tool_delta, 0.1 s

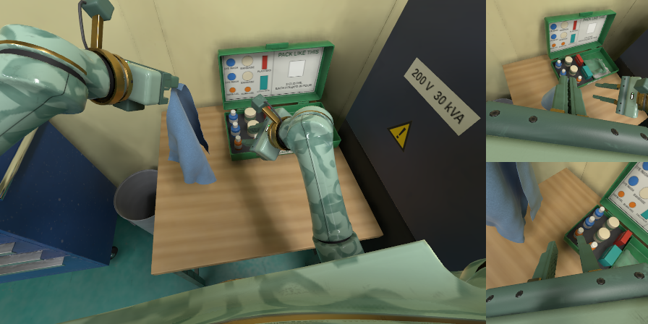R 19 444 379, -49 68 54, 45 -34 83, 32. L -138 263 361, 34 58 74, 91 1 -42, 2. Base. Head -11 56. Camera 687, 0 83 56, 100 0 0

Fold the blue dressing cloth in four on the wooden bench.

R501485494495508513500 L511493501502500498503 B500500500 E500500
